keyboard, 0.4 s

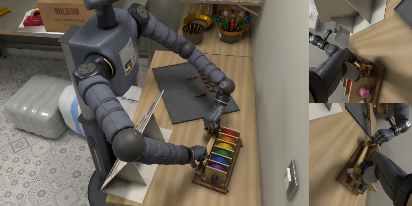R 147 1095 745, 42 90 -14, 33 0 94, 10, tips 14 28 124, 16 62 125, 7 45 63, -10 42 56, -22 42 51. L 230 1096 928, 21 90 -38, 87 0 49, 9, tips 15 -31 124, 15 -64 125, 6 -45 63, -10 -43 56, -22 -42 51. Base. Camera 1170, -3 69 72, 100 4 0

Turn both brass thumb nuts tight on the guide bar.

R> a1 f1 w1 q11 z5 thumb -4 -23 6 index -1 18 5 ring 1 0 0 L> x9
